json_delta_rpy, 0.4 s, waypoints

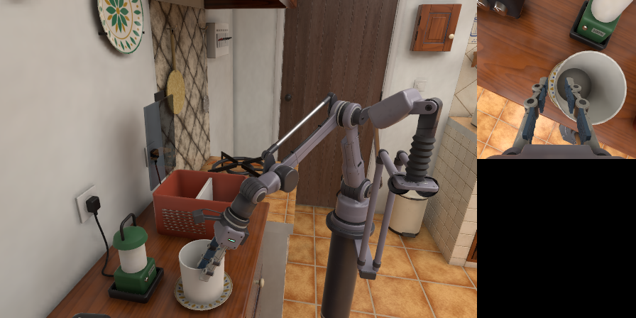R 406 448 128, 46 20 -87, 40 -92 0, 30. Camera 202 1024 674, 19 -90 -39, -98 -21 0

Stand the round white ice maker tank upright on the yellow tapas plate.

{"arm": {"position": {"x": -13.7, "y": -5.9, "z": 68.5}}}
